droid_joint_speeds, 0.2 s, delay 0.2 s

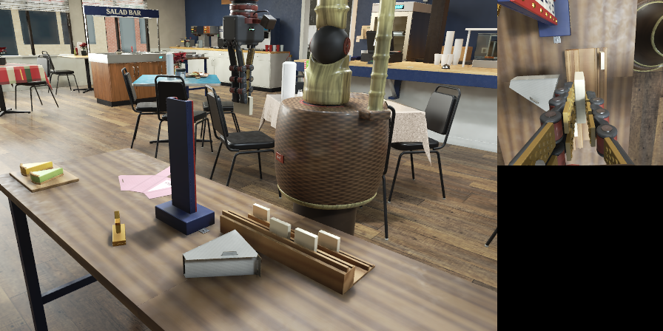R joints -34 3 22 105 0 49 98, 437 275 373, 0 0 -100, -91 -42 0, 11. Torso joints 291. Base. Camera 760 1163 511, -34 -88 -32, -94 35 1

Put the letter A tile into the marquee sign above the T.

[0.38, 0.15, -0.12, -0.28, 0.00, 0.25, -0.38, 1.00, 0.000, 0.000, 0.000, 0.00]
